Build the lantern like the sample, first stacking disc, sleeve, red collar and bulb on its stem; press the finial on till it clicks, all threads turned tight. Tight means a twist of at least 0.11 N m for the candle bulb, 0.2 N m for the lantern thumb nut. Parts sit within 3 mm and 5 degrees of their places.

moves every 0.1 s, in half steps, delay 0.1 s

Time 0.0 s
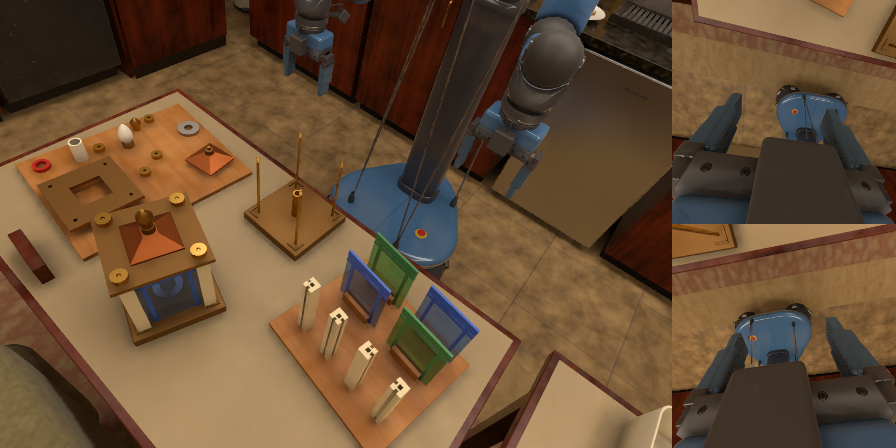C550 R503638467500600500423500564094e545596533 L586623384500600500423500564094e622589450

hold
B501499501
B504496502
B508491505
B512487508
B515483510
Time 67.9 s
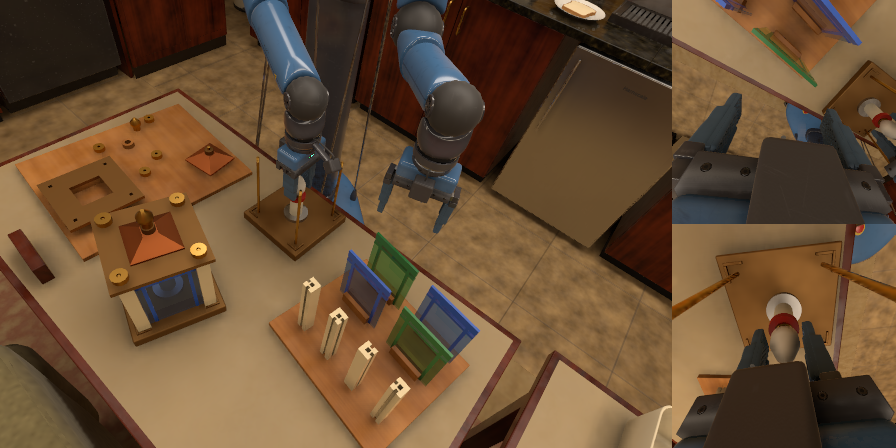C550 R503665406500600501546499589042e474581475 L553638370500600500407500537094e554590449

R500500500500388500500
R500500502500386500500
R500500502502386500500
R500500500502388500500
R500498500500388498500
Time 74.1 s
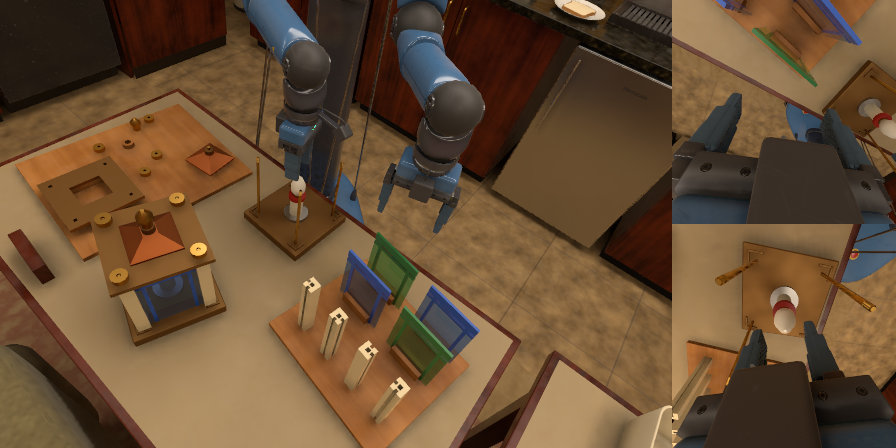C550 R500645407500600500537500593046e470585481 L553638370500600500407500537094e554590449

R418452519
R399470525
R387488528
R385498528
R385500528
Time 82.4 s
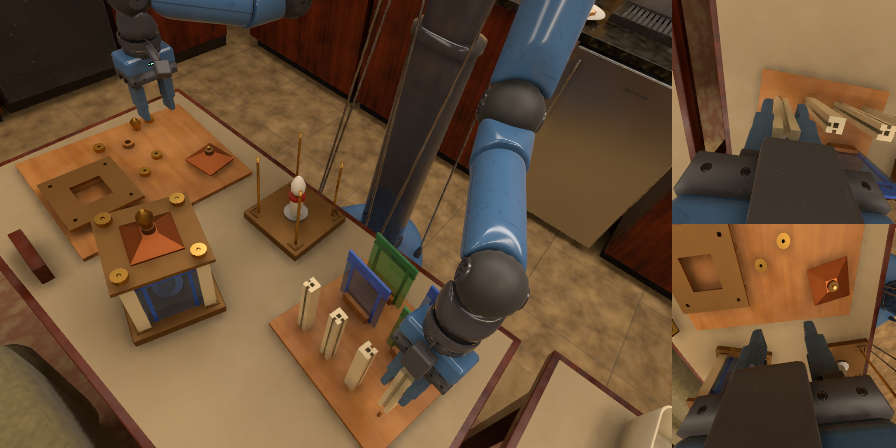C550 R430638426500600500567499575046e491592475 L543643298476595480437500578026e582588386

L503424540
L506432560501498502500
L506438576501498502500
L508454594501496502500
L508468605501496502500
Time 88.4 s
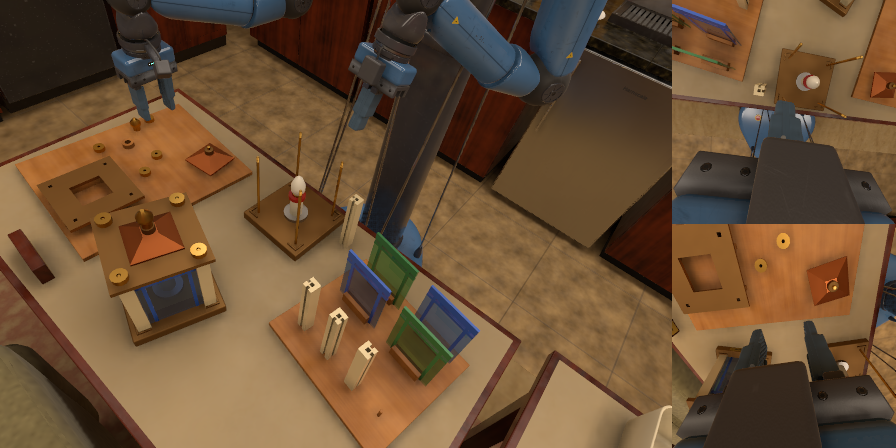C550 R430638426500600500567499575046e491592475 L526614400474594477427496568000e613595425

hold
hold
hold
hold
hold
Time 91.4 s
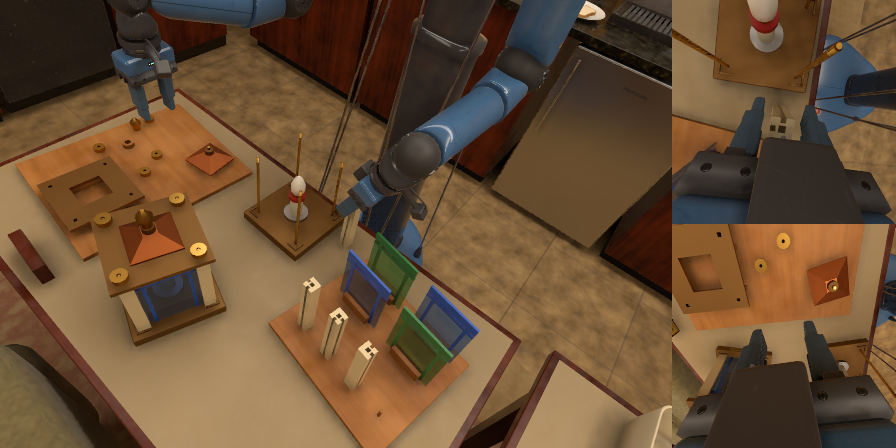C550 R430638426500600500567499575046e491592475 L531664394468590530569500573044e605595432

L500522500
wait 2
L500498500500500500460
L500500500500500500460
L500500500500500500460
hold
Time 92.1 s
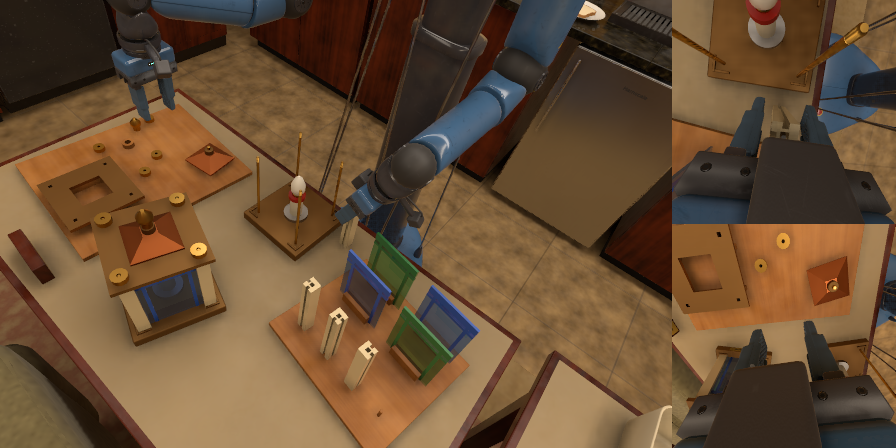C550 R430638427500600500567499575046e491592475 L531666394468590530568500573044e604595432

L500498500500500500463
hold
hold
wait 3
L500480500
L500456500
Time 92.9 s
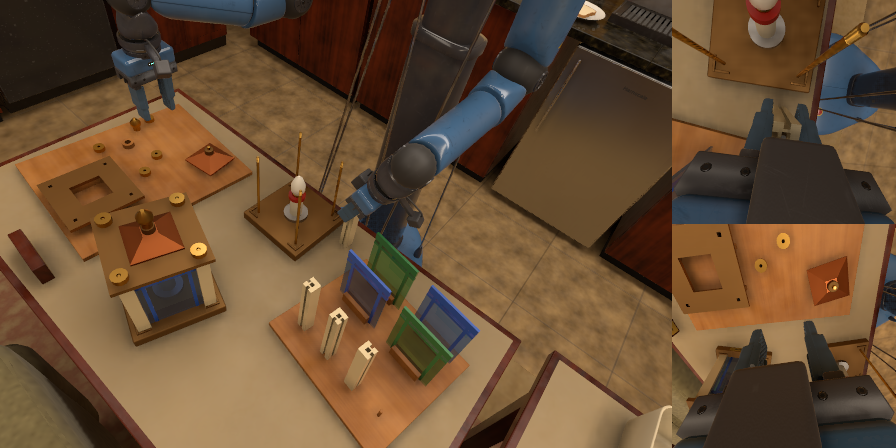C550 R430638426500600500567499575046e491592475 L531665394468590530568500573026e604595432

L500434500
L500418500
L500412500
L500412500
L499412503
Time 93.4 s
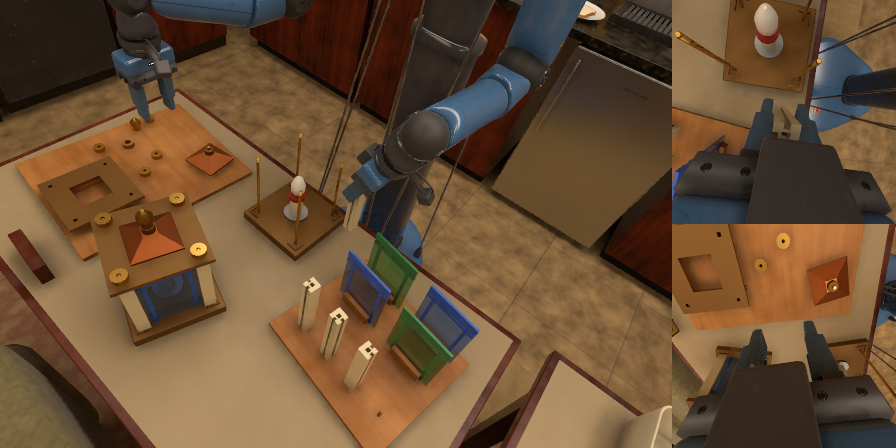C550 R430638427500600500567499575046e491592475 L531645394468590530568500573026e605595433

L495414508502500499500
L486416520504500500500
L476416533505500501500
L466424549507498500500
L464438557507498500500
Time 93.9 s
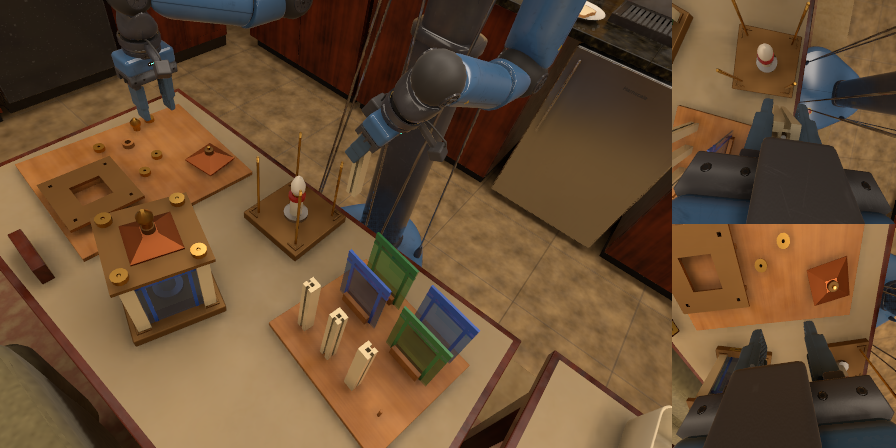C550 R430638426500600500567499575046e491592475 L527622400468589532568498573026e603596429

L473466544505500501500
L485494525505500501500
L492502510
hold
L500500500
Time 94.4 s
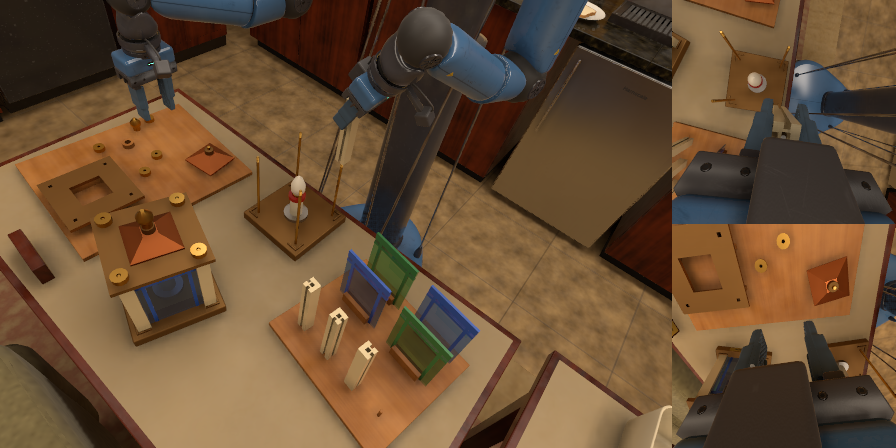C550 R430638427500600500567499575046e491592475 L522616408468588535567495574026e602596427

hold
hold
L503502501
L503506501
L503508501
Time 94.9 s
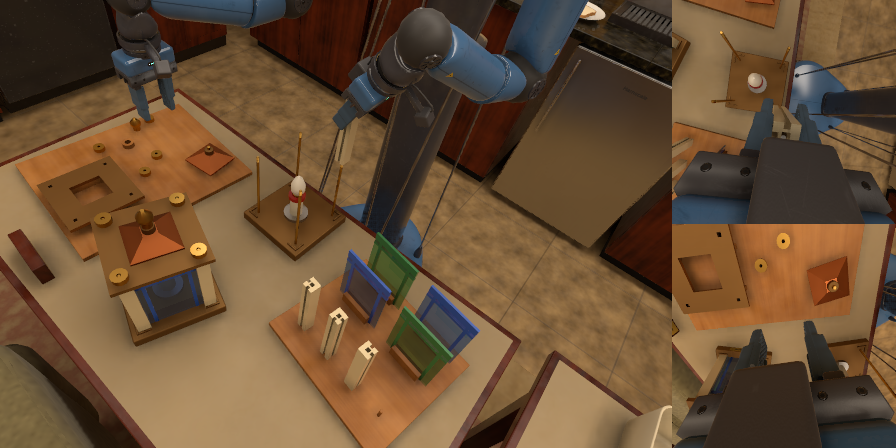C550 R430638426500600500567499575046e491592475 L522617408467588535567495574026e603596428

L502510499
L500510500
L500510500
L502510499
L502510499
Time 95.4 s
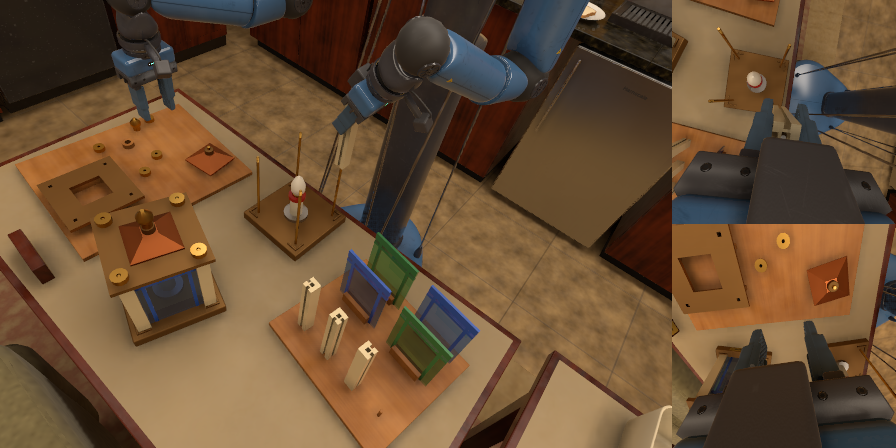C550 R430638426500600500567499575046e491592475 L522620408467588536567495574026e604596428

L500510500
L500508500
hold
hold
L500500500497500499500
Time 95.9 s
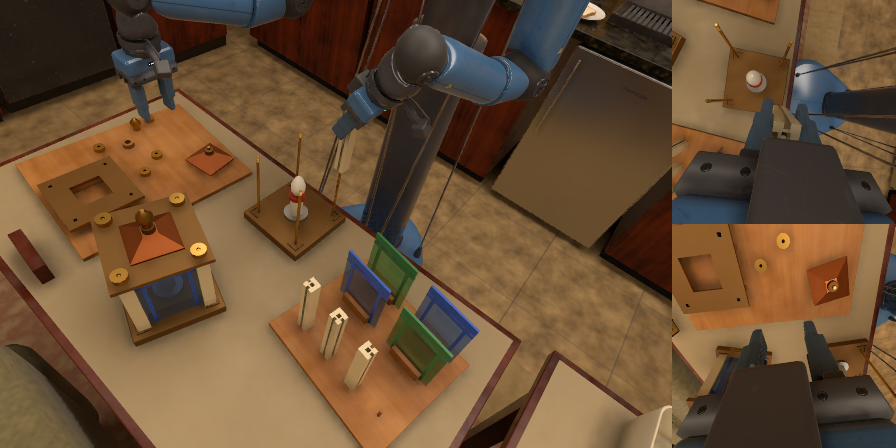C550 R430638426500600500567499575046e491592475 L522622408467588536567495574026e604596429

L500508504493500500500
L501520509488500500500
L501538509
L500554504497500499500
L498568501497500499500
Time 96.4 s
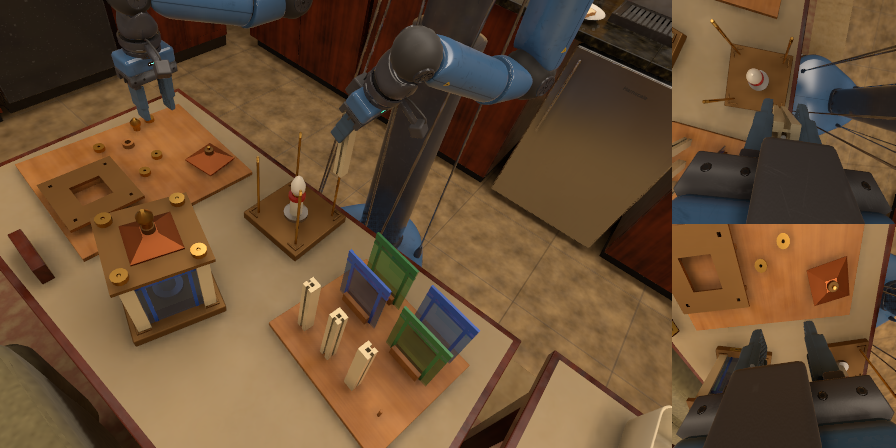C550 R430638427500600500567499575046e491592475 L522628409468590530567499574026e609595430

L500576500
L500580500
L500580500
L501574502
L500566500
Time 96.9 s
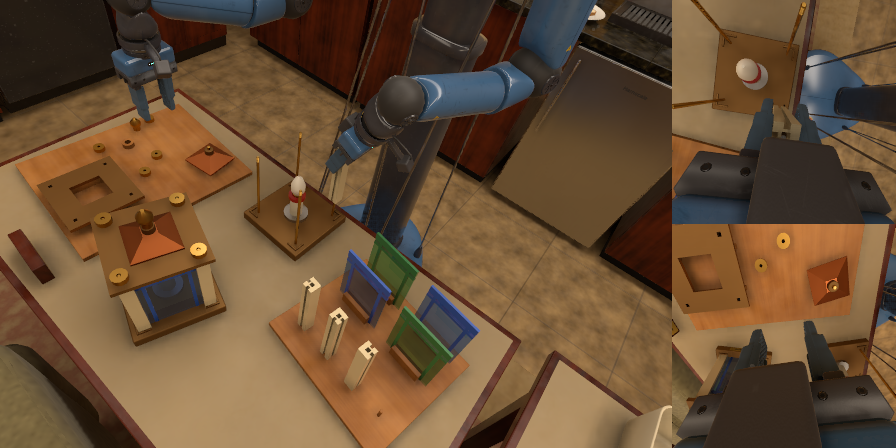C550 R430638426500600500567499575046e491592475 L522650409468590530567500574026e610595431

L500548500
L500530500
L500516500
L503506501
hold
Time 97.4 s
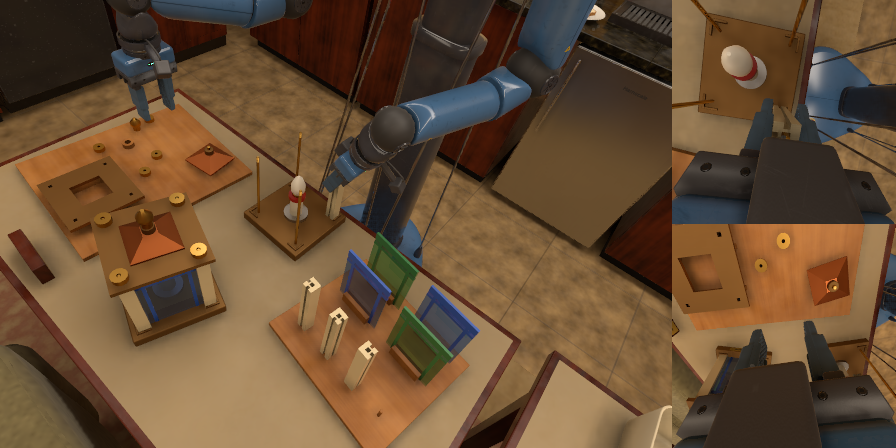C550 R430638426500600500567499575046e491592475 L522660409468590530567500574026e610595431

hold
hold
L500500500502500499518
hold
hold
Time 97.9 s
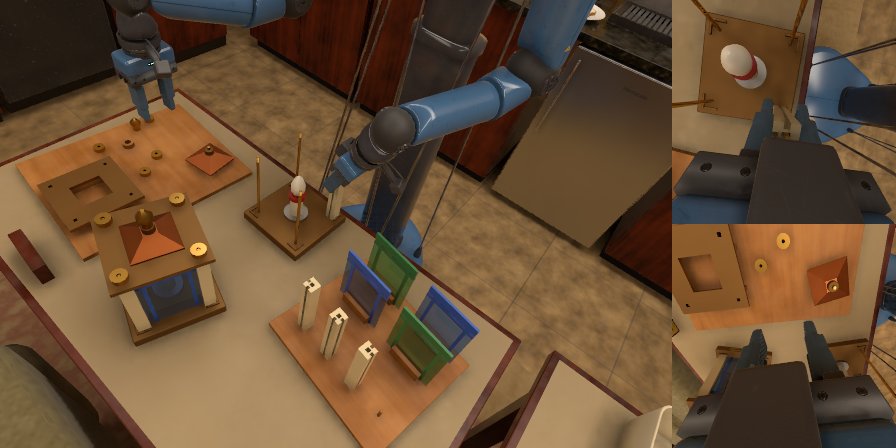C550 R430638426500600500567499575046e491592475 L522660409468590530567499574026e609595431

hold
hold
hold
L500496500
L500478500
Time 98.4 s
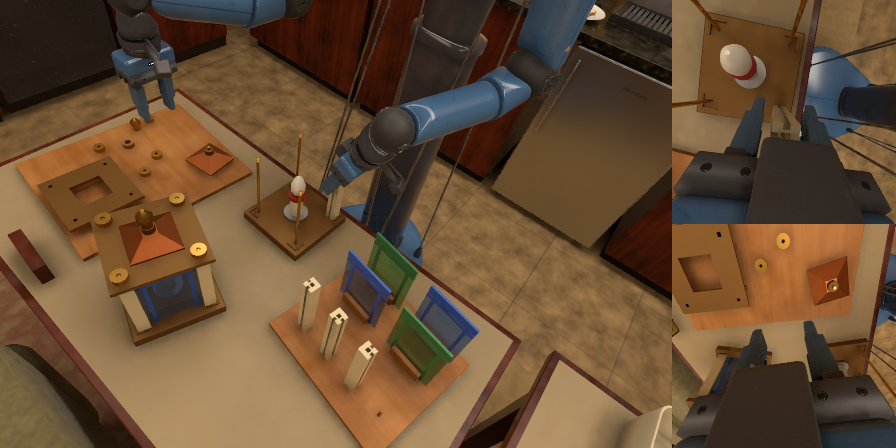C550 R430638426500600500567499575046e491592475 L522659410468590530567499574044e610595431

L500456500
L500434500
L500418500
L500414488500502500500
L500422469499502498500
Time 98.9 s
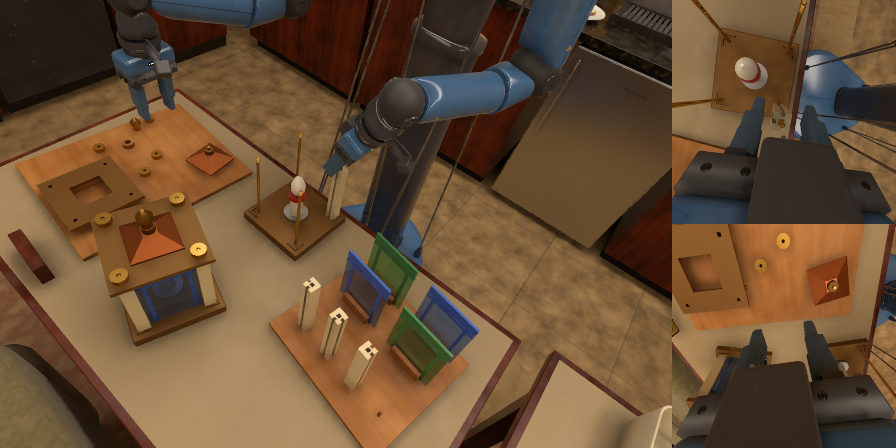C550 R430638427500600500567499575046e491592475 L522642409468590530568500574044e610595431

L498448436498504497500
L497478403496506498500
L497502387496506498500
L499516383497506495500
L498522382494506494500
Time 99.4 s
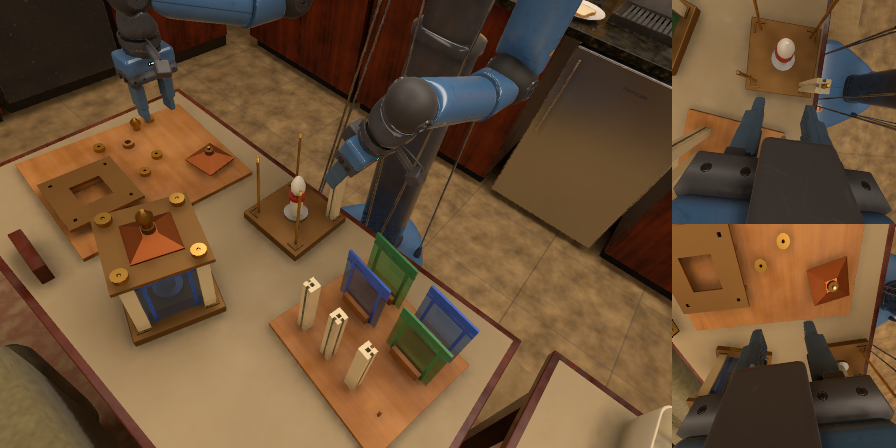C550 R430638426500600500567499575046e491592475 L522636384472591529571500570044e594596422

L498522382494506494500
L500520381495506496500
L500520381493504497500
L498522382493504497500
L498522382495506496500
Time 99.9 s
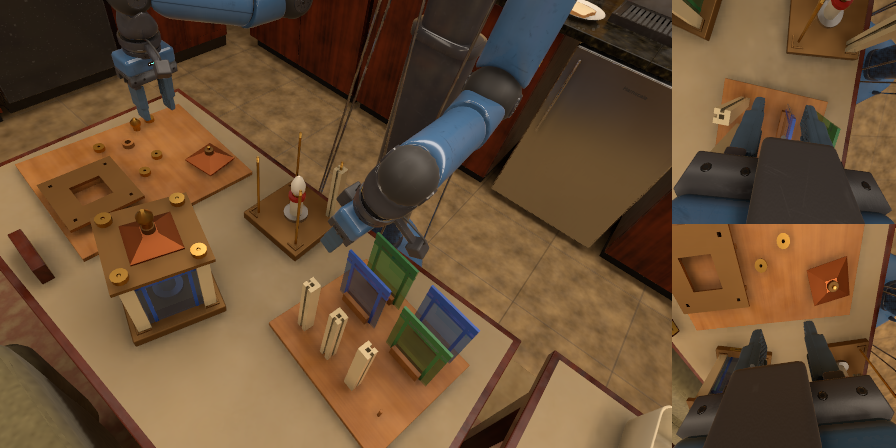C550 R430638427500600500567500575046e491592475 L521642351476593527574500567044e580593401

L498518389494506494500
L498516401493504497500
L501514425495504499500
L500508451
L500504477
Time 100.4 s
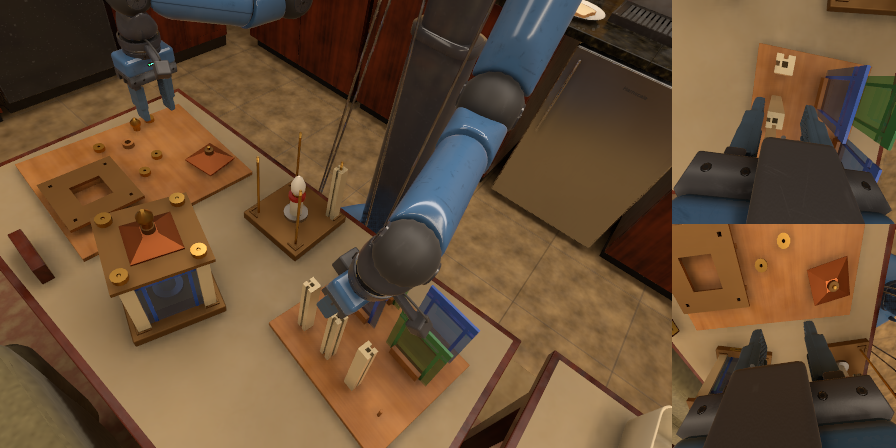C550 R430638426500600500567499575046e491592475 L521646328480595525577500563044e572585383

L500500496497500499500
L501500502
hold
L500504500
L500520500
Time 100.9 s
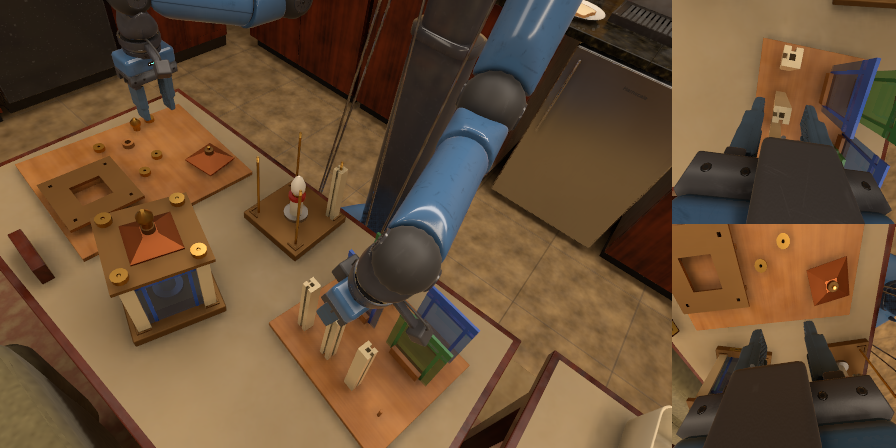C550 R430638427500600500567499575046e491592475 L521647327480595524577500563044e572584382

L500538500
L500554500
L501560502
L501554502
L501542502
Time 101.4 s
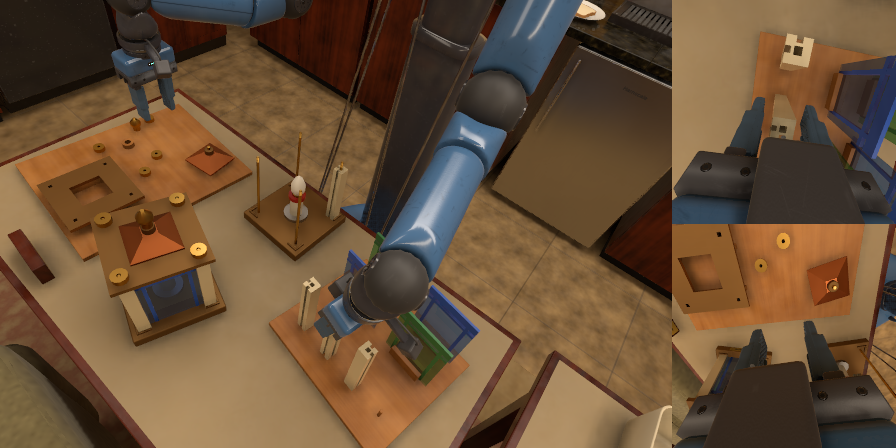C550 R430638426500600500567499575046e491592475 L521660327480595524577500563044e571583380

L500520500
L500504500
hold
L501500502500500500460
L500500500500500500460
L500500500500500500460
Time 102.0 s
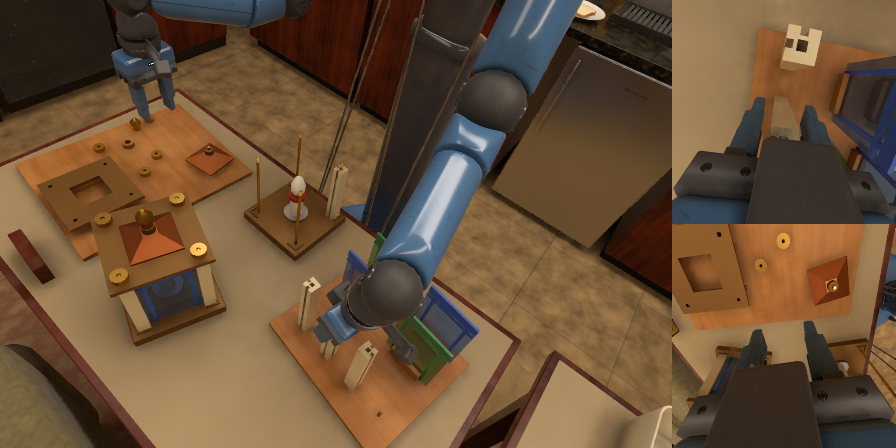C550 R430638426500600500567499575046e491592475 L521663327480595524577500563044e570582379

hold
hold
L500498500500500500471
hold
hold
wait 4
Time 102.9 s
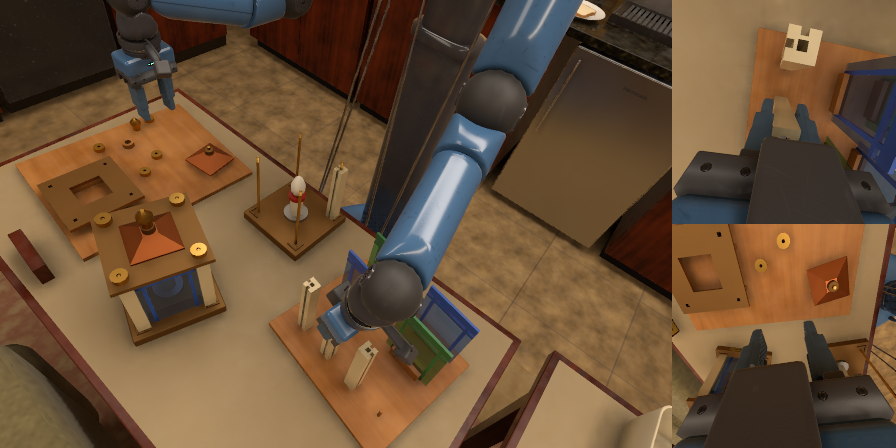C550 R430638426500600500567499575046e491592475 L521663327480595524577500563026e570582379

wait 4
L500476500
L500454504
L500438523502498499500
L501432548502496499500
L501438579502494499500
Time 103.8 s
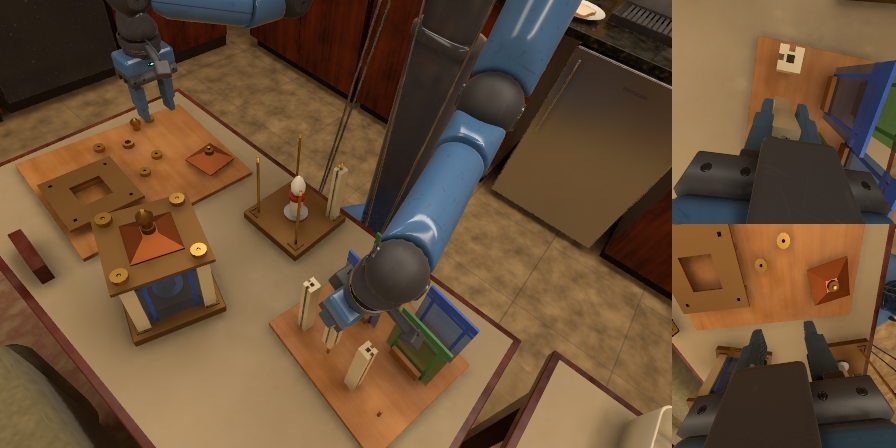C550 R430638426500600501567499575046e491592475 L521651332480595523576500565026e573587387

L500450603503492501500
L496456613503490501500
L493458612503490501500
L488458611504492500500
L483456611
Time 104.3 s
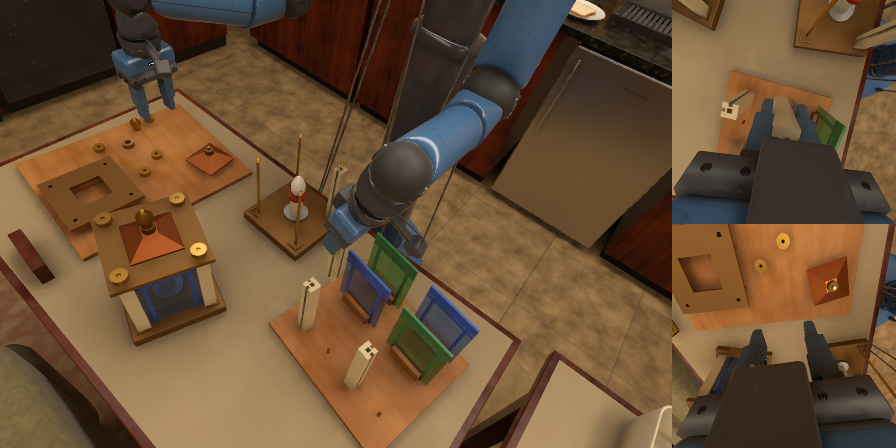C550 R430638427500600500567499575046e491592475 L520638361478595523570499571026e583595408

L476456611503496501500
L470458609
L468458609504498500500
L467458607
L467458607504500502500
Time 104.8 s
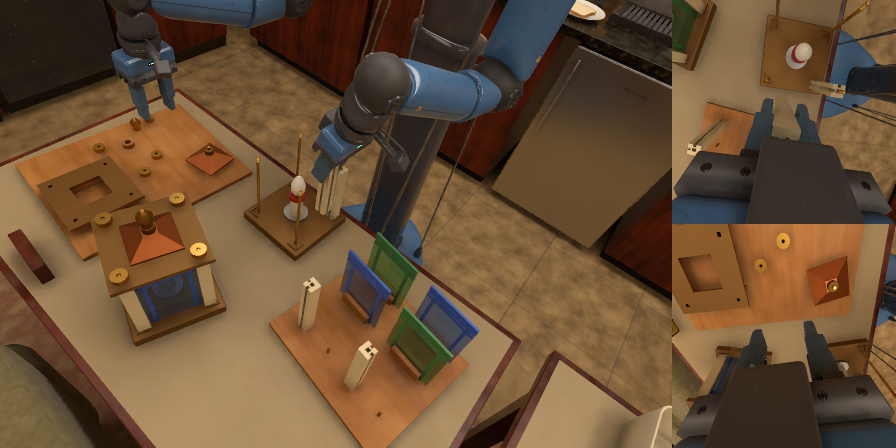C550 R430638427500600500567499575046e491592475 L512626391478595524569497573026e588596418

L465456608504498502500
L465456608504498500500
L467458607504500500500
L468462601
L471470590503498501500
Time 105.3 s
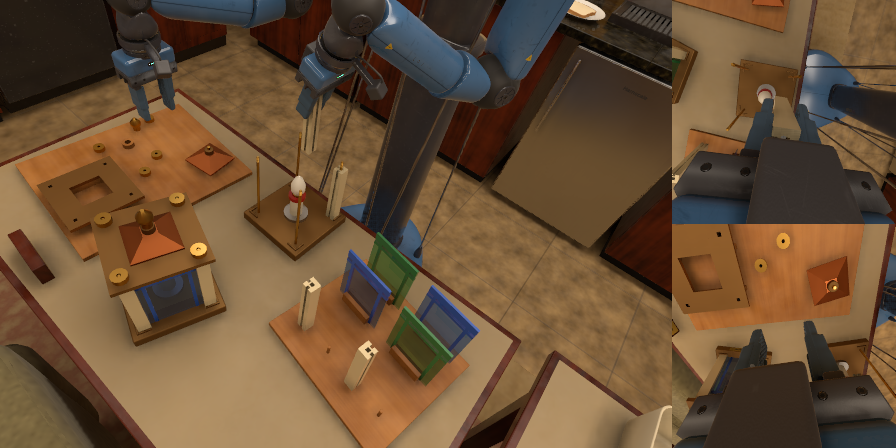C550 R430638426500600500567499575046e491592475 L504615419478594525568496573026e586596420

L480494559
L490516530503500501500
L496518509
L499506503
hold
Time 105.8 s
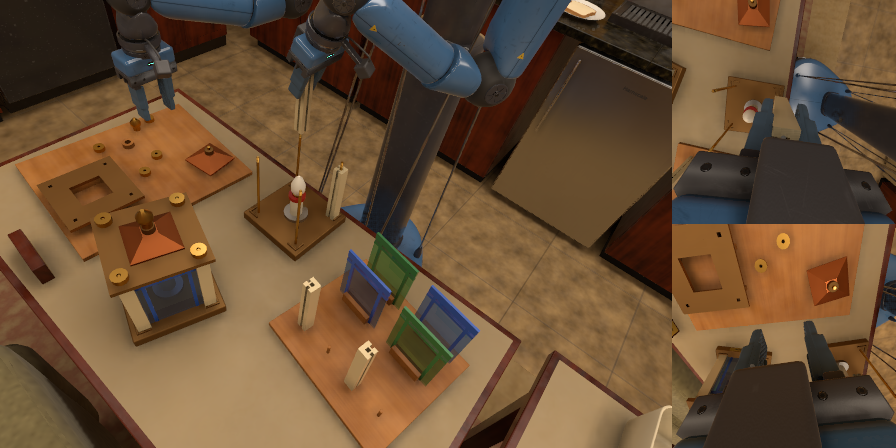C550 R430638426500600500567499575046e491592475 L501616428477594527568495574026e586596421

hold
L498500501
L500504500
L500506500
L500508500
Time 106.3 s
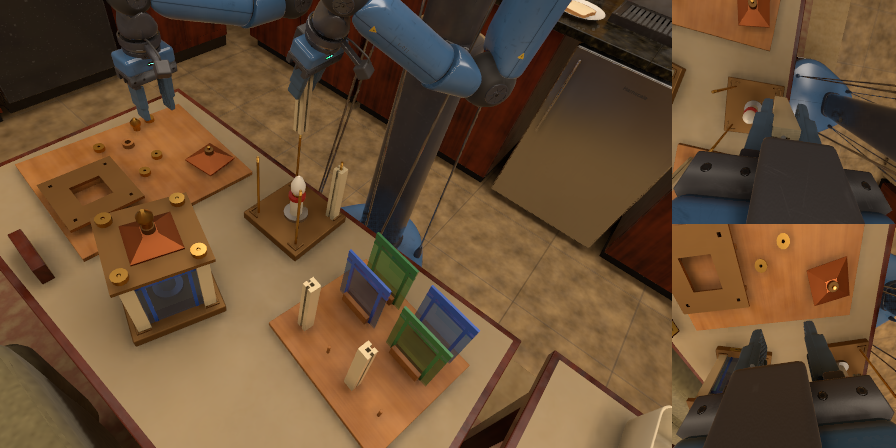C550 R430638427500600500567499575046e491592475 L501617428477594527568496574026e586596421

L500510500
L502510499
L501510497
L499510498
L500510500
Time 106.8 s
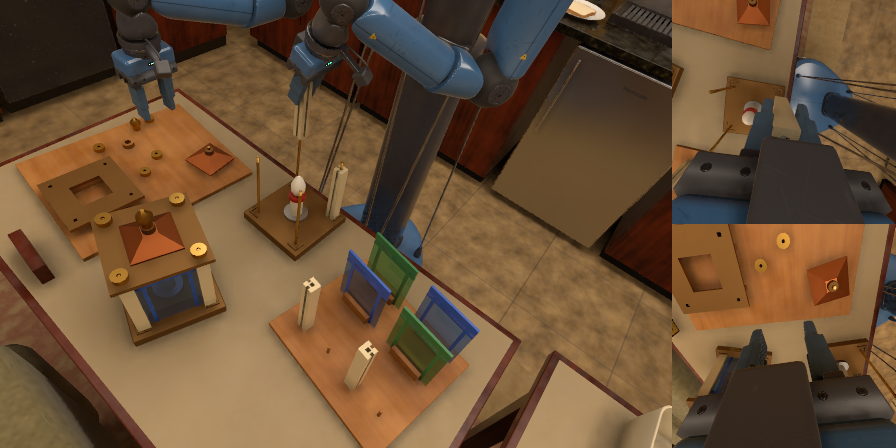C550 R430638427500600500567499575046e491592475 L501621428477594527568495574026e587596421

L500510500
L500506500
hold
hold
L500510504494500501500
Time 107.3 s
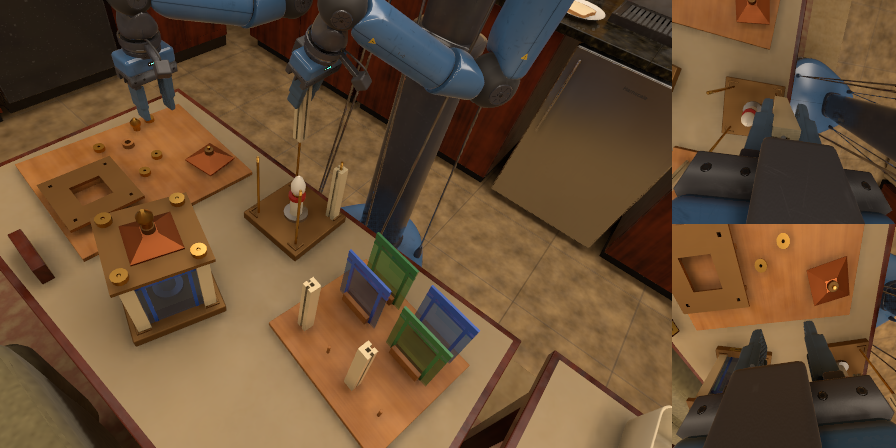C550 R430638426500600500567499575046e491592475 L501622428477594527568495574026e588596421

L501524509488500500500
L501540509491500501500
L500554504496500500500
L502568499
L502576499
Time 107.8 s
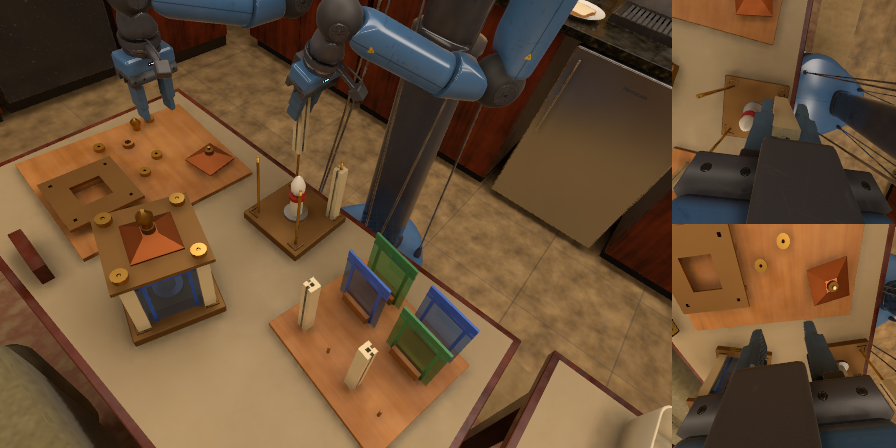C550 R430638427500600500567499575046e491592475 L501635429477595521568500574026e592596422

L502580499
L502578499
L502574499
L502566499
L500548500
